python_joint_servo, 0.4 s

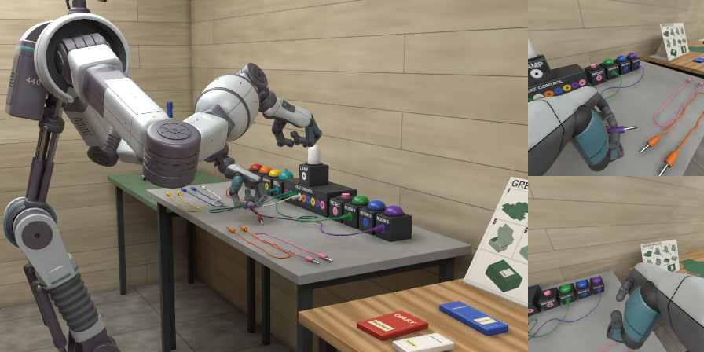R joints 24 65 -9 135 38 -80 93, 585 -340 303, 30 37 -88, 77 -64 0, 10, tips 24 37 133, 26 80 135, 9 54 92. L joints 44 40 -53 108 50 -50 40, 598 7 51, -19 -43 -88, -93 37 2, 0, tips 24 -43 133, 28 -72 135, 9 -56 79. Torso joints 539. Base. Camera -358 -1963 553, 45 88 -17, 89 -46 -1
right.servo_j([0.427, 1.140, -0.162, 2.353, 0.669, -1.401, 1.627])
right.gripper.move(0.010)
right.move_thumb(0.024, 0.037, 0.133)
right.move_index(0.026, 0.080, 0.135)
right.move_middle(0.009, 0.054, 0.092)
left.servo_j([0.774, 0.691, -0.933, 1.883, 0.864, -0.875, 0.691])
left.gripper.move(0.000)
left.move_thumb(0.024, -0.043, 0.133)
left.move_index(0.028, -0.072, 0.135)
left.move_middle(0.009, -0.056, 0.079)
torso.move(0.539)
base.move(0.000, 0.000, 0.000)

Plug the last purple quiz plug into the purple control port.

right.move_thumb(0.024, 0.036, 0.133)
right.move_index(0.025, 0.080, 0.135)
left.servo_j([0.808, 0.708, -0.900, 1.962, 0.874, -0.944, 0.737])
left.move_thumb(0.025, -0.046, 0.131)
left.move_index(0.028, -0.069, 0.133)
left.move_middle(0.009, -0.056, 0.078)
